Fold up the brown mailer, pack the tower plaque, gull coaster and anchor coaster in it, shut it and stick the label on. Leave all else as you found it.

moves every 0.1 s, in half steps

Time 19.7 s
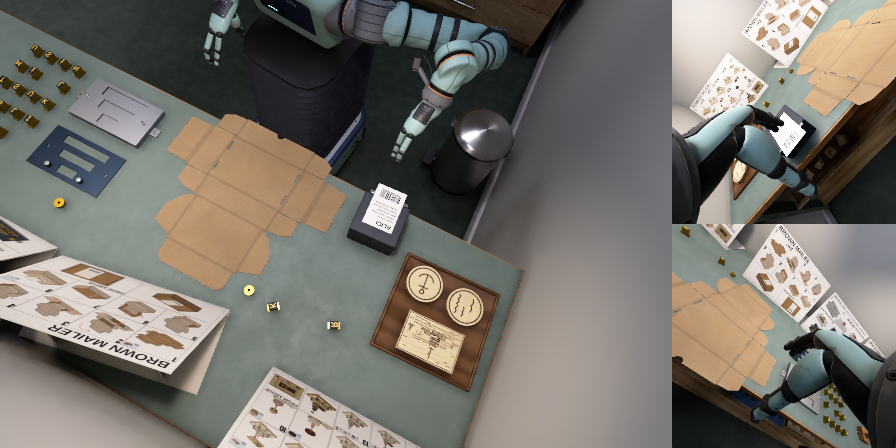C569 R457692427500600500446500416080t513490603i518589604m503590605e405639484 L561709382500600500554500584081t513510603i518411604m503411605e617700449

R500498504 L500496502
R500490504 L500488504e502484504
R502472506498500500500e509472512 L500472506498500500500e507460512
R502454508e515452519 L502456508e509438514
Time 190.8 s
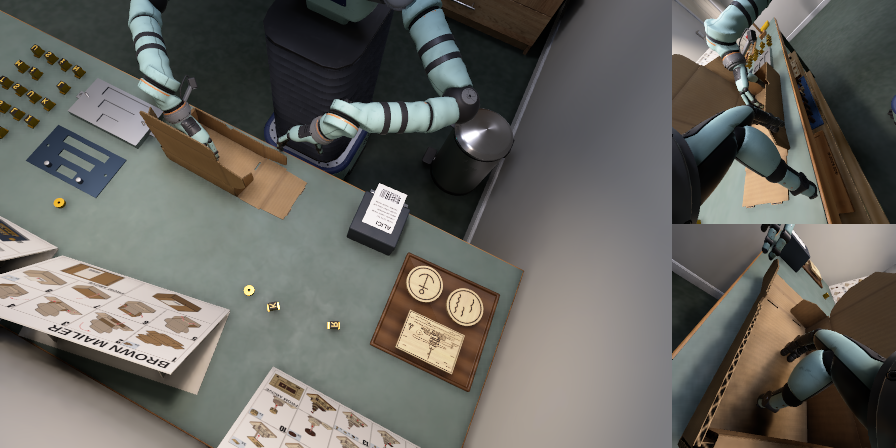C569 R437750394501600499568499427061t513502604i518576605m503576605e400708481 L500739392500600500599500487081t513510603i518412605m504411605e593700405

R500510502
R498516502m500501501
R498520502
R498522502t500501500m501502501
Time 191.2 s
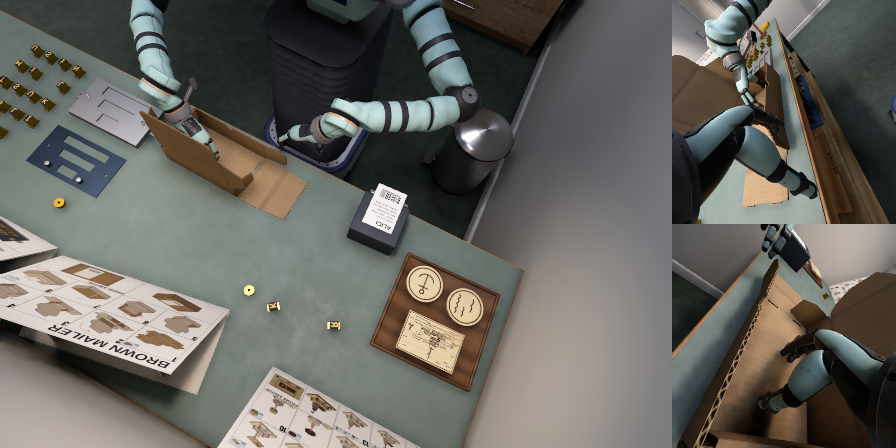C569 R437750394500600499568499427062t513501604i518576605m503575605e401708480 L500738392500600500599500487081t513510603i518412605m504411605e592700405

R498524504
Rm501503501
Rt500502501
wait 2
R498526504m501504502
hold
Rt500503501i499501500
Rm502505502
R496528504t500503500 Li499499499m500508500
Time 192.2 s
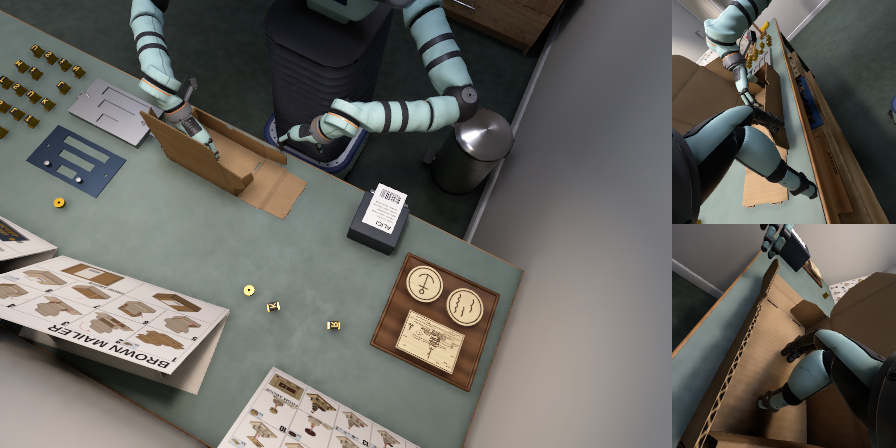C569 R437750394500600499568499426062t513501605i517577605m503575605e401709480 L500739392500600500599500487081t513510603i518412605m504411605e592701405

Li497499499m500530494
R498528504t500503500i501500500 Li496499499m501547475
Rm501505502 Li496497499m501542461
Rt500504500 Lm502524467
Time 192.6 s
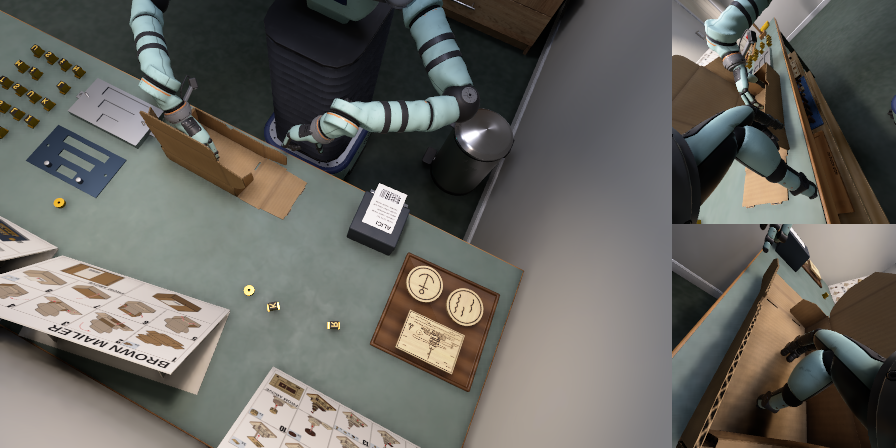C569 R437750394500600499568499426062t513501604i518577605m504575605e401709480 L500738392500600500599500487061t513510603i514413605m505460576e592701405

Rm501506501
Lm500502494
Lm500501495
Rt499504501m501506502
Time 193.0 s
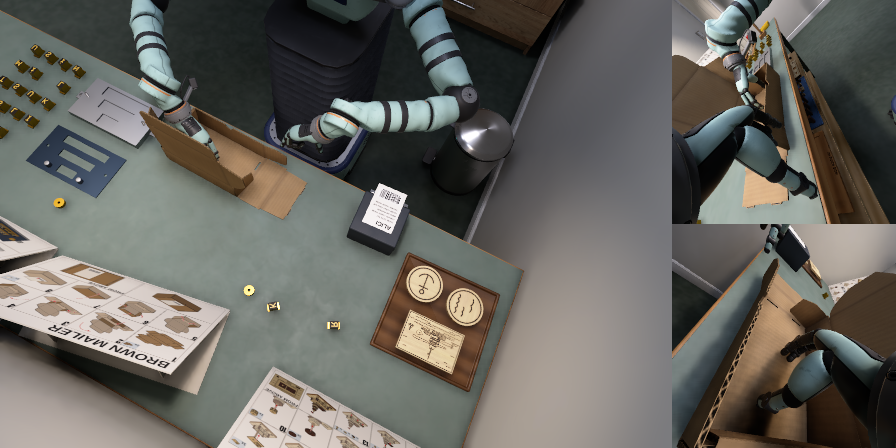C569 R437750394500600499568499426062t513502604i518577605m504576605e401709480 L500738392500600500599500487061t513511603i513411604m505464564e592701405

hold
Ri500499500
Rm501507502
Rt499505501
hold
Rt499505500
Rm500507501
hold
Rm500507501
hold
hold
Rm501507502
hold
Rt499505501
hold
Rm501508501
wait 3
Rm500508501
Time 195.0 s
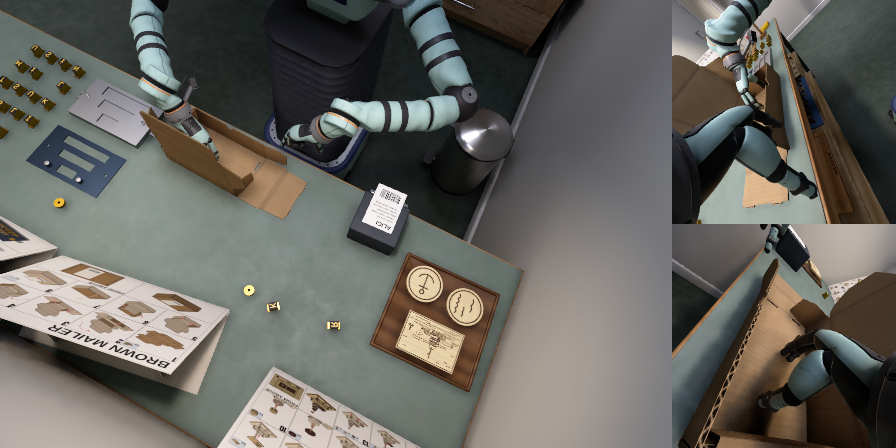C569 R437750394500600499568499426061t513502605i518576605m503576605e401709480 L500738392500600500599500487061t513511603i513411604m505464563e592701405

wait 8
Rt498505500m501509501
L498504496
L497518488500502500500
L493526478500504500500
L488516463
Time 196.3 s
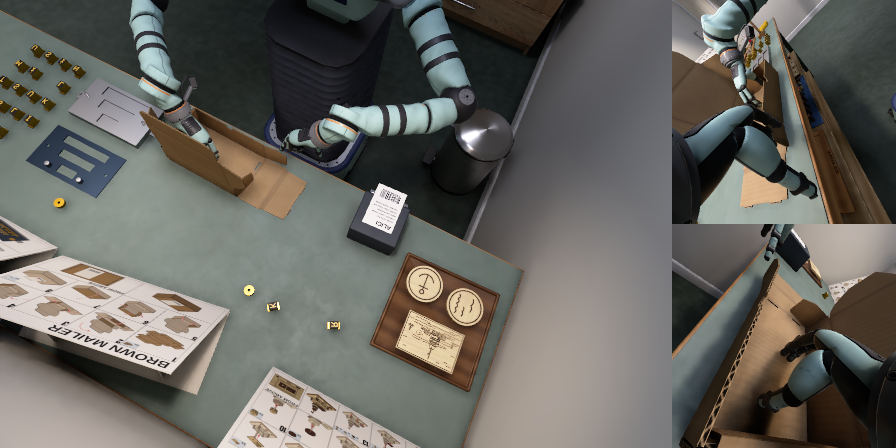C569 R437750394500600499568499426061t513503604i518576605m503577605e401709480 L499742390500600500599500486061t513511603i513411604m505464563e591703405

Rt498504500 L481504451
L470500454
L460504462
L453512472i499500500
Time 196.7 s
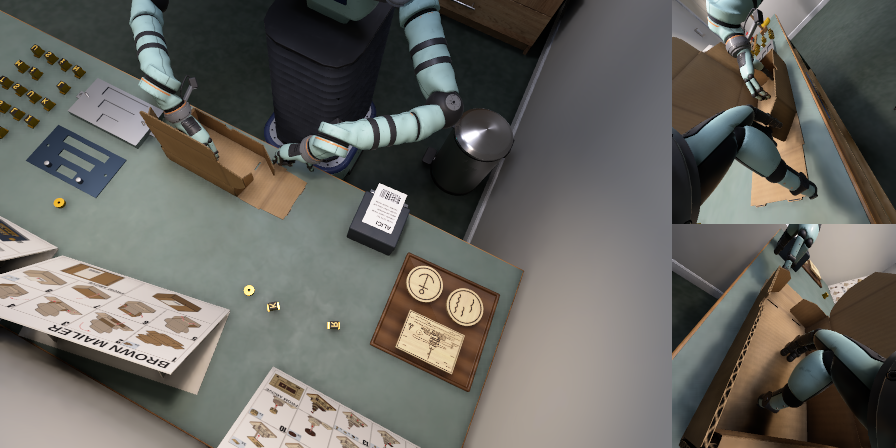C569 R437750394500600499567499426061t513502604i518576605m503577605e401709480 L493743380500600500599500485060t513511603i514412604m505464563e582704402

L449518485500498500500
L448518501504498500500
L449514513508500500500i499498499
L453512524510500497500
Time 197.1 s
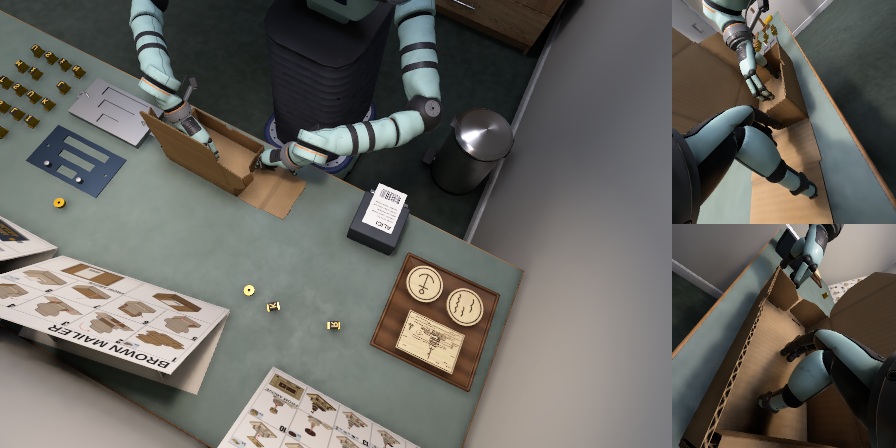C569 R437750394500600499567499426061t513502604i518576605m503577605e401709480 L482746380501600504599500485060t513511603i512412604m505464563e571707400

L462510532512500497500
Rt498504501 L474508535510500499500i501497499
L484506533508500500500
L493502516i501496498
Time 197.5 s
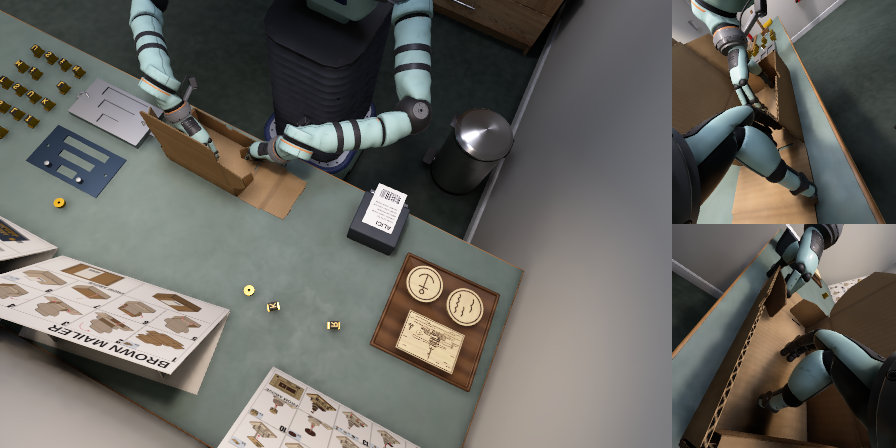C569 R437750394500600499567499426061t513502604i518576605m504577605e401709480 L476748388502599511599499486060t513511603i512413604m505464563e566709400

Li501496498
hold
L504500492498500500500i501495498
Rm500508502 L516500469494500500500
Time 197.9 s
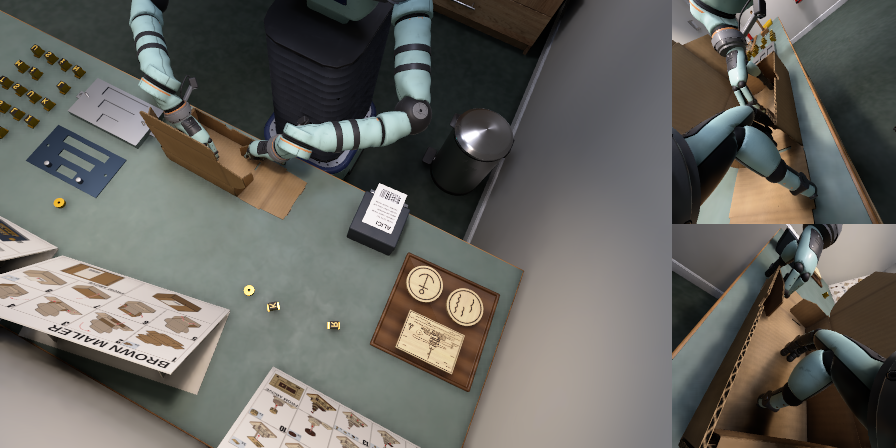C569 R437750394500600499567499426061t513503605i518576605m504577605e401708480 L476748388502599511599500486060t513511603i513412604m505464563e566709400

L531498450488500503500
L543496450484502503500
L550492451486506503500i500499499
L545482444492514500500
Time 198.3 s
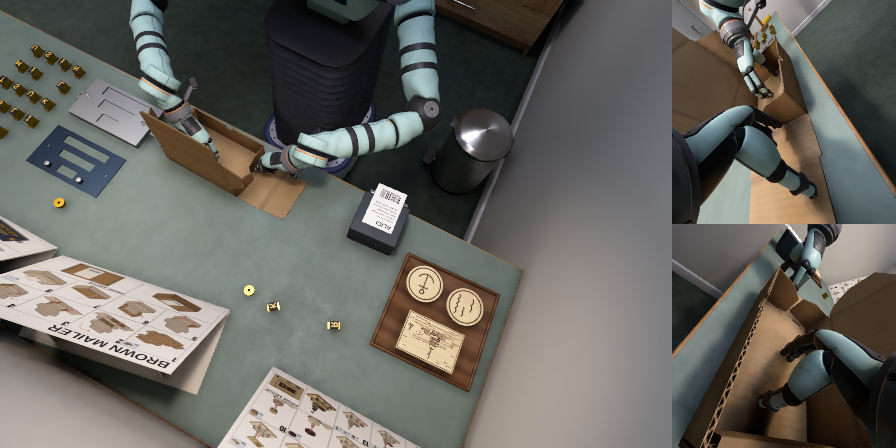C569 R437750394500600499568499426061t513502605i518576605m503576605e401709480 L485747377500600501599500484060t513511603i513411604m505464563e573707401

L533476444498518500500i499500500
Rm501509501 L514486467500510500500
L503496490i500498499
hold
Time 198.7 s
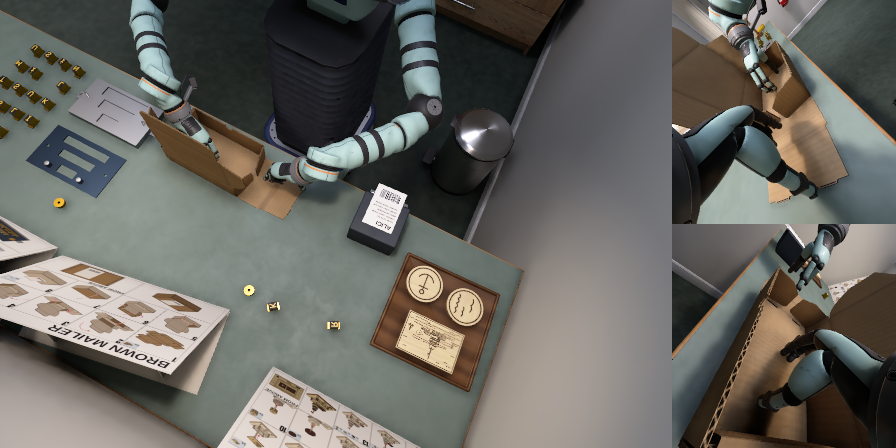C569 R437750394500600499568499426061t513502605i518576605m503576605e401709480 L490744369500600500597500476060t513511603i513412604m505464563e572705400

hold
Rt499503500
hold
L498502496
L498504494
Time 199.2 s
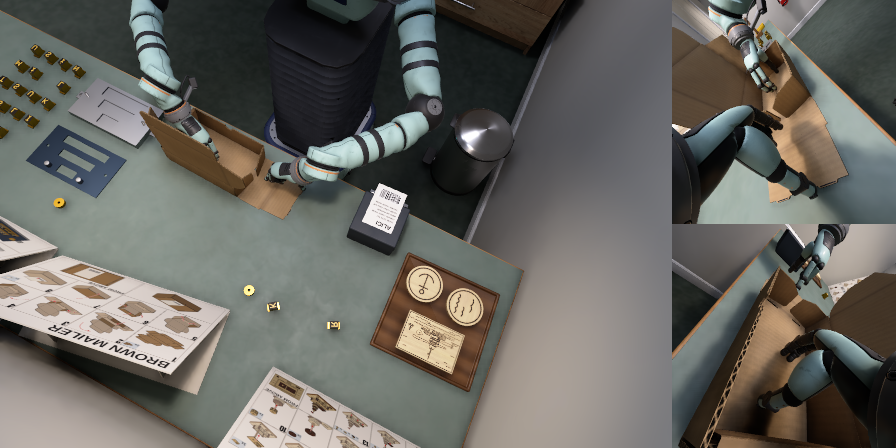C569 R437750394500600498568499426061t513502604i518576605m503576605e401709480 L490744369500600500597500476059t513511603i513414605m505464563e572705400

hold
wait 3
Rm501509500
L500502498t500496501i500501500
L504504494502510502500t500490499i500506498
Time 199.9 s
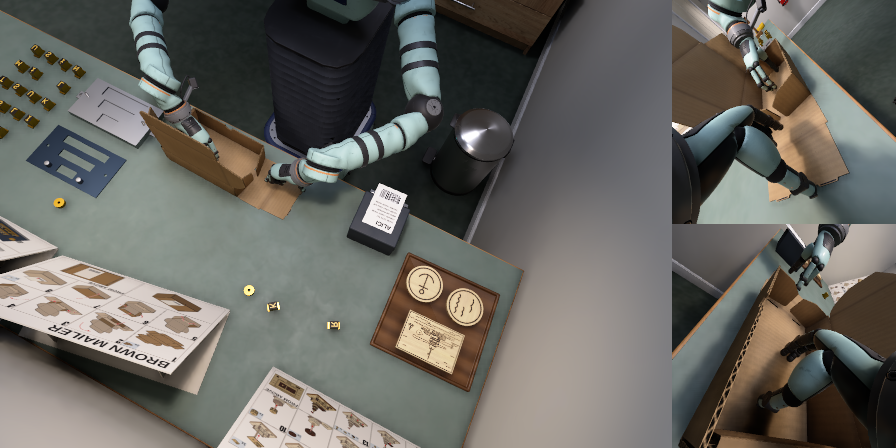C569 R437750394500600499568499426061t513502604i518576605m504577605e401709480 L490745368500600500597500475056t513509603i513416605m505464563e572705400

L510506491506522504500t500486495i500511491
L511508489510528507500t500485489i500510490
L513510489510530507500t500489491i500507491
L513510489508530508500t500491498i500507500m500500499
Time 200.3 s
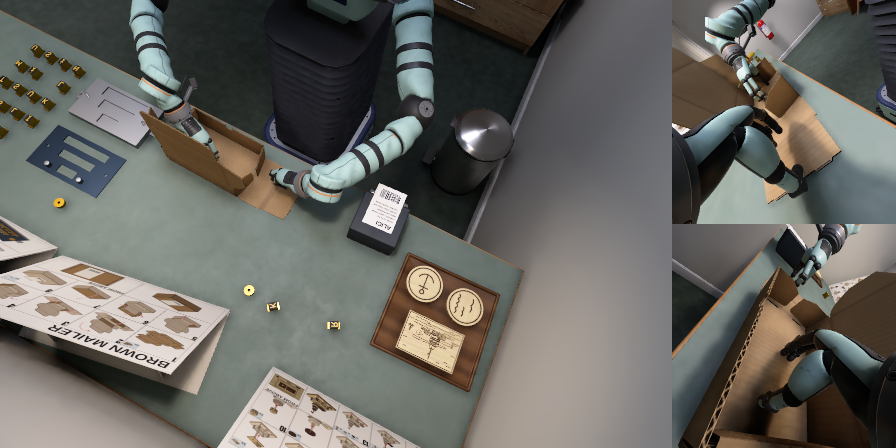C569 R437750394500600499568499426062t513502604i518576605m504577605e401709480 L493747367495600507589508455033t513492595i513428596m505464562e567706400

Rm500508501 L511508489508528508500t500500497i500501497m500499500
Ri499501500 L511508489510528507500t500497498i500503499
Rt498504500 L513510489510530505500t500489496i501511496m500500498
Rm500508502 L508508494506520504500t500502498i500499496m501500500
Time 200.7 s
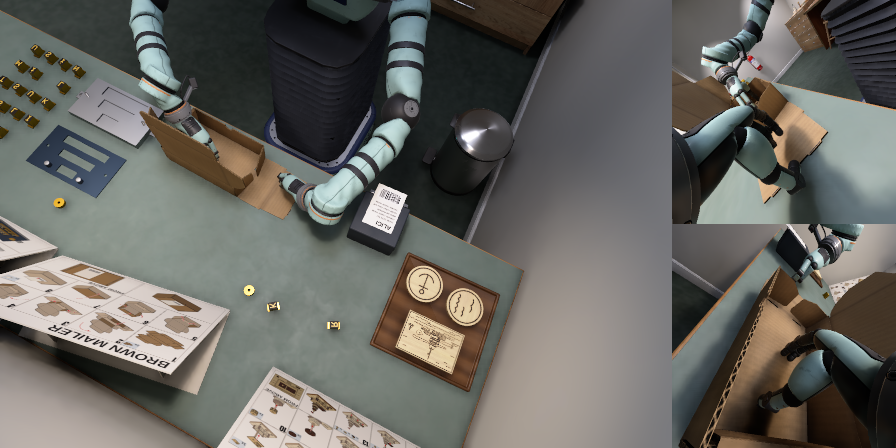C569 R437750394500600499568499426062t513502604i518576605m503577605e401709480 L496749365491598516576517437023t513485593i513436594m505463561e558705399

Lt500499499i500500499
Rm500507502 Lt500506499i499494498m500500501
Li500497499
Ri501500500 L500500498500500500500t500503499i500498499
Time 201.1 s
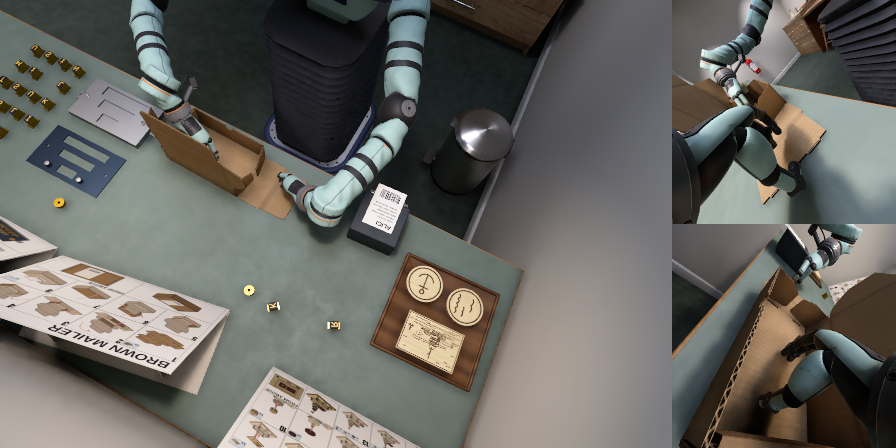C569 R437750394500600498568499426062t512502604i517577605m503577605e401709480 L496749365492598516575517437030t513490591i513431592m505463562e556705399

hold
hold
Rt499504501 L494512502500502500500
Rm500506502 L490524507
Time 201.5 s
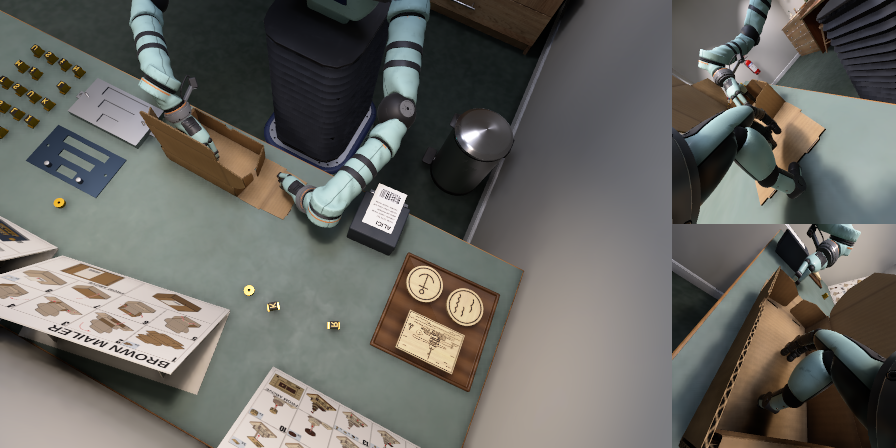C569 R437750394500600498568499426062t512502604i518577605m503577605e401709480 L495751365491598516575517436031t513491591i513431592m505463562e555705399

L490522507
Rm500506501 L492512504
L490504505
R498528502 L488504505
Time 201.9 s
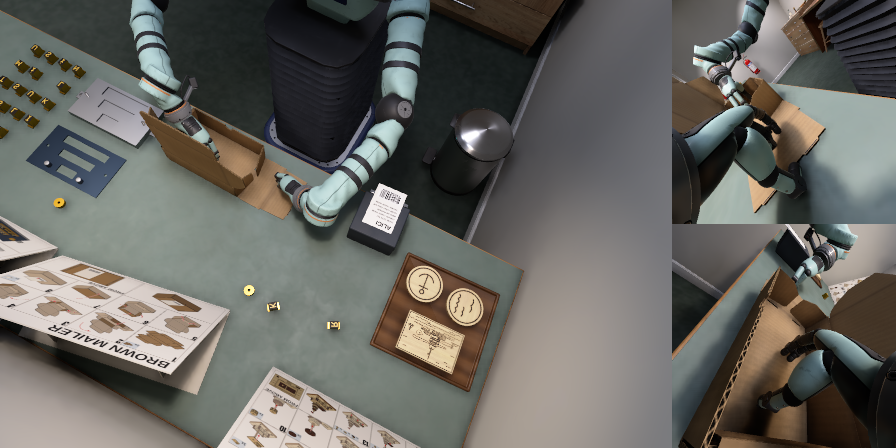C569 R437750394500600499568499426062t512502605i518577605m503577605e401709480 L493753367491598516575517436031t513491591i513431592m505463562e554707400

L490504505
L492502502500498502500
L492500502494492508500
Rm501506501 L494496502487484515500
